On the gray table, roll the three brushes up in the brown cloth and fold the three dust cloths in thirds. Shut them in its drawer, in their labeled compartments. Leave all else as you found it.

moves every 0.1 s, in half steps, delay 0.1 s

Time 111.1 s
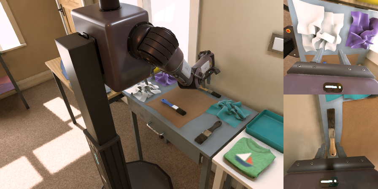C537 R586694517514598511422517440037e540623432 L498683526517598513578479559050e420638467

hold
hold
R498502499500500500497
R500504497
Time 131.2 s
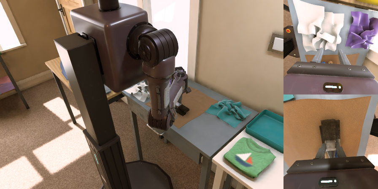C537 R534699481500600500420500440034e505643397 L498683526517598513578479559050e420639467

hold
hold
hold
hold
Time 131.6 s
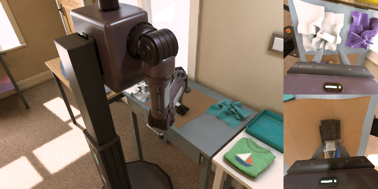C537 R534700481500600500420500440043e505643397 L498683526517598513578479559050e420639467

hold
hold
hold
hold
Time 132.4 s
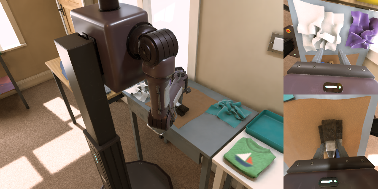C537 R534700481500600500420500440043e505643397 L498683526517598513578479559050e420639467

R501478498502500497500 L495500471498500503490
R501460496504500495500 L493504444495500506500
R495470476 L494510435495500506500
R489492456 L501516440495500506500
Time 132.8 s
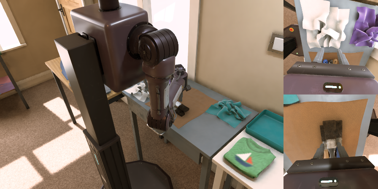C537 R535694480502600502420503440043e505643396 L498684518514599510579483559040e417638467

R486500446 L504520442494500508500
R486500446499500502500 L506520444494500508500
R487502447 L506520444494500508500
R486502446499500502500 L506520444494500505500
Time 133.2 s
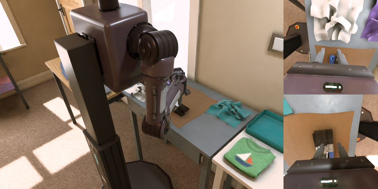C537 R531694468501600501420502440043e498642385 L499689504507600506580491560040e412637472

R486500446 L504520442494500505500
R486500446499500502500 L504518442494500508500
R486500446 L504520442494500508500
R486500449499500502500 L506518446495500506500
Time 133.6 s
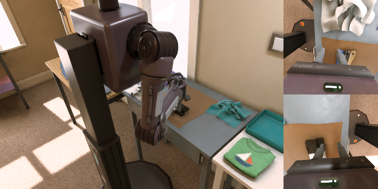C537 R528694456500600501420501440043e492639375 L500693492502600502580498560040e413638475

R492500468 L503510467
hold
L498500499
hold
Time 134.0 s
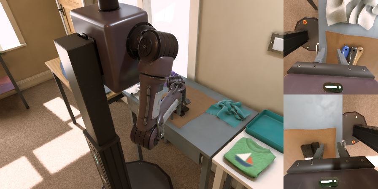C537 R527695452500600501420500440043e490637372 L500695488500600501580500560040e413638476

R498502499498500499496 L498500499500500500496
R497510498 L497508498
R495518496 L495520496
R495524496 L495524496498500499506
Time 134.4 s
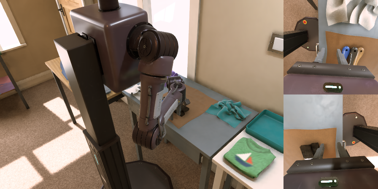C537 R527697452500600500420500440043e492638371 L500697487500600501580500560036e413638478

R495524496 L494524498
R495524496500500500496 L494522498
R496522499 L495522496499500502500
R498512499
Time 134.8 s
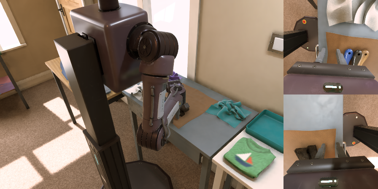C537 R526702451500600500420500439035e495638370 L499702487500600500580500560036e412638481

R498504499 L498504499
hold
hold
R498498499 L498498499
hold
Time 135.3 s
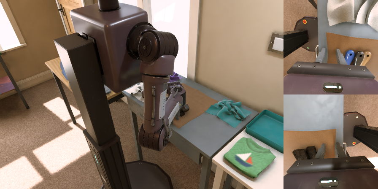C537 R526703451500600500420500440035e497638369 L499703487499600499580501560036e412638481

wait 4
L500498497
hold
L498498499
hold
hold
R498500499 L498502499
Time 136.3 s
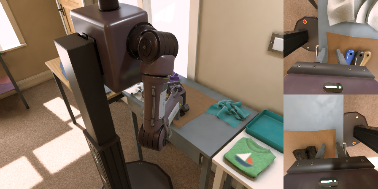C537 R526703451500600500420500440035e496638369 L499703487500600499580501560036e412638481

R498502499 L498504499
L498504499
L498504499
R498502499 L498504499
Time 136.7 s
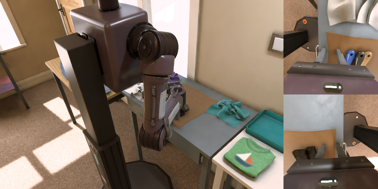C537 R526703451500600500420500440035e497638369 L499704487499600499580501560036e412638482

L500504500
R498502499 L500504500
L498506499
R498502499
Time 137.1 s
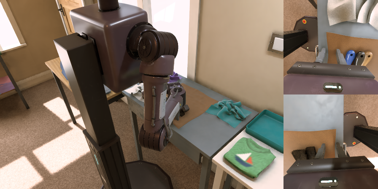C537 R526704451500600500420500440035e497638369 L499704487500600500580500560036e412638482

R500502500
hold
hold
R498502499499500502497 L498504499500500500497
hold
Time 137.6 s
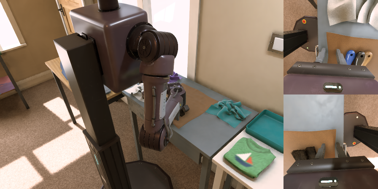C537 R526704451500600500420500440035e497638369 L499704487500600500580500560036e412638483

hold
R498502499500502500508 L498504499499500502497
hold
R498502499500500500497 L497504498499500502497
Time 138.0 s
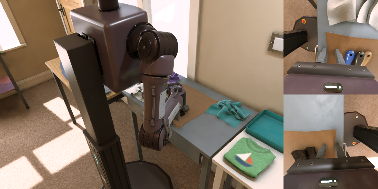C537 R526704451500600500420500440032e497638369 L499704487500600500580500561030e412638483

hold
L497504498499500502497
R498502499500500500508
L497506498500502500497
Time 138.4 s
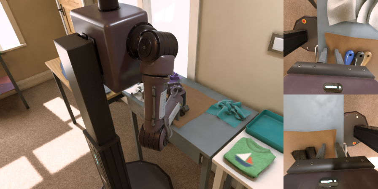C537 R526704451500600500420500440033e497638369 L499704487500600500579500561024e412638483

R498504496499500502497
L494504498499500502497
hold
R498504499498500499500 L497504498499500502497
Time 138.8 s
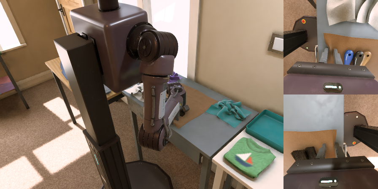C537 R526704451500600500420500440031e497638369 L499704487500600500580500561019e412638483

L497506498
R497504498500500500497 L497506498499500502497
hold
R498502496499500502497 L495504496500500500497
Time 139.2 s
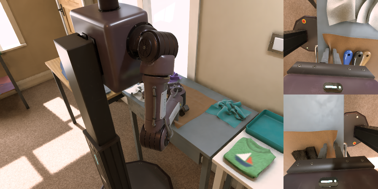C537 R526704451501600500420500440024e498638369 L499704487500600500580500561013e412638482

hold
R497504498499500502497 L496504499499502502497
hold
R497504498500500500497 L497506498499500502497
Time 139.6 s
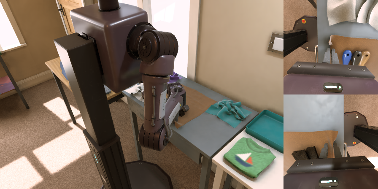C537 R526704451500600500420500440018e497638369 L499704487500600499580500560004e412638482

hold
R497504498497498500497
L497504498500500500500
R498506496500500500497
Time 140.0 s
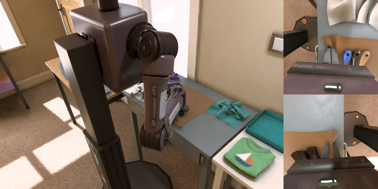C537 R526704451500600500420500440012e497638369 L499704487500600499580500560002e412638482

L498504499500500500508
R498504496499500502497
L497506498
hold
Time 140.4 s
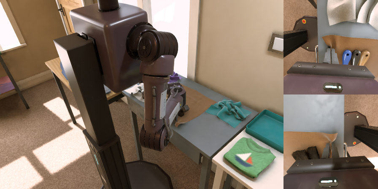C537 R527704452500600500420500440007e497638369 L499704487500600500580500561002e412638483

hold
L497504498
hold
hold
hold
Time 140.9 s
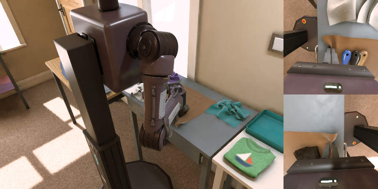C537 R527704452500600500420500440007e497638369 L499704487500600500580500561003e412638483

L497506498
hold
hold
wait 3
L497504498
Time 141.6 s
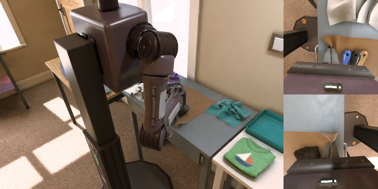C537 R527704452500600500420500440007e497638369 L499704487500600500580500561003e412638483

hold
R498502496
L497506498
hold
R497502498
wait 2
R500494497500500500497 L497498500499500502504
